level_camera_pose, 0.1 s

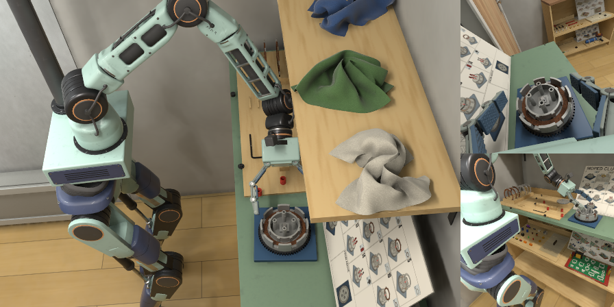R 28 1150 742, -1 47 -88, -100 3 3, 124. Base. Camera 2109, -7 77 63, 100 9 0
R507787435499547412400503503124 B500500500

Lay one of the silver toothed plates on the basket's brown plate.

R507782444508556418401517502124
